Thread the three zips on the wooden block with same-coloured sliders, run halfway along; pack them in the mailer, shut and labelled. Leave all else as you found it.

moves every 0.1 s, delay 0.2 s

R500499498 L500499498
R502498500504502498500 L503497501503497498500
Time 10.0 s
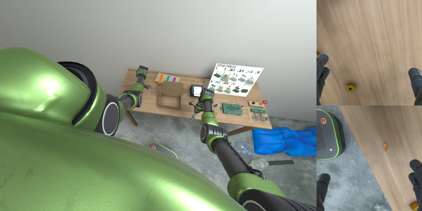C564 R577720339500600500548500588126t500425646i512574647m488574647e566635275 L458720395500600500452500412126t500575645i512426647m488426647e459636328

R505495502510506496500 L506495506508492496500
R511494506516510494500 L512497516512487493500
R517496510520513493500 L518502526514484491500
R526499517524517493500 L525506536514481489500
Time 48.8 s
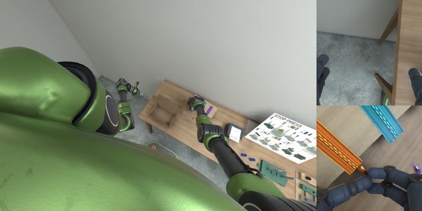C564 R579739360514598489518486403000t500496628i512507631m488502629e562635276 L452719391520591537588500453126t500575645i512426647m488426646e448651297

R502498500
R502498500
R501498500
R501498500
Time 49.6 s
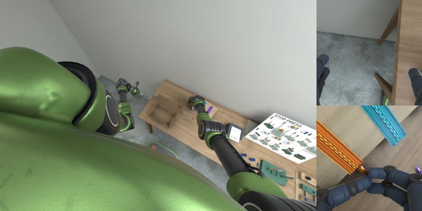C564 R580739361514598489518486403000t500496628i512507631m488502629e562632280 L452719391520591537588500453126t500575645i512426647m488426646e448651297

R501498499
R501498500
hold
R500498499
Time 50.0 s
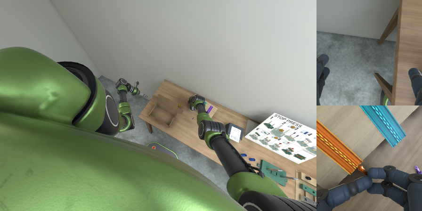C564 R580738361514598489518486403000t500496628i512507631m488502629e563632280 L452719391520591537588500453126t500575645i512426647m488426646e448651297

R499497497
R498496495
R496494492
R494492489
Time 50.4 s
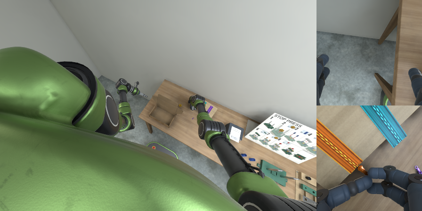C564 R580738361514598489518486403000t500496628i512507631m488502629e563632280 L452719391520591537588500453126t500575645i512426647m488426646e448651297

R492491488
R491492488
R494494491
hold
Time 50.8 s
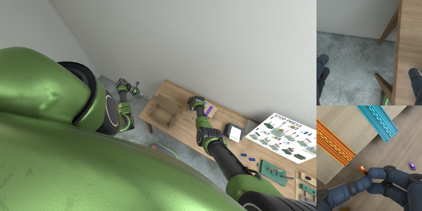C564 R578736359514598489518487403000t500496628i512507631m488502629e561638273 L452718391520591537588500453126t500575645i512426647m488426646e448651297

hold
hold
hold
R503501503
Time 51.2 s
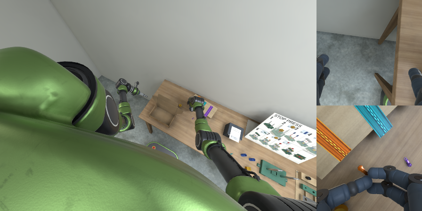C564 R577735357514598489518486403000t500496628i512507631m488502629e560640269 L452719391520591537588500453126t500575645i512426647m488426646e448651297

R506502506
R506502506
hold
hold
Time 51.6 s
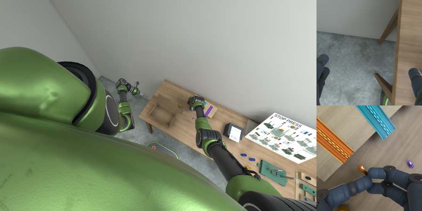C564 R578735359514598489518486403000t500496628i512507631m488502629e560639271 L452718391520591537588500453126t500575645i512426647m488426646e448651297

hold
hold
R503503501
R505507504
R506507506
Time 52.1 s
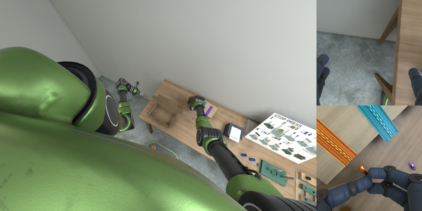C564 R578736359514598489518486403000t500496628i512507631m488502629e561637273 L452719391520591537588500453126t500575645i512426647m488426646e448651297

R505504505
R504501503
R503499501
R502498500
